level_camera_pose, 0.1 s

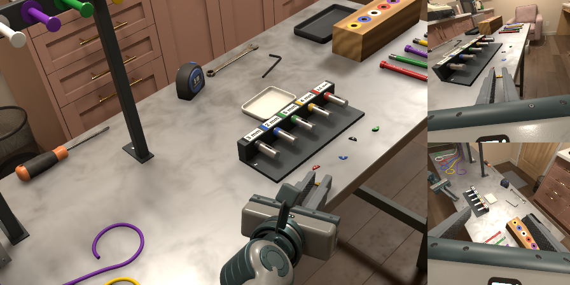R 386 236 894, -79 61 -7, -5 5 100, 128. L 100 566 563, 43 28 86, 89 0 -45, 16. Camera 581, -8 63 77, 99 13 0
R596559474421561493495505600128 L525642391543528586589500455016

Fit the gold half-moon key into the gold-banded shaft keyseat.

L525642391543528586589500455012
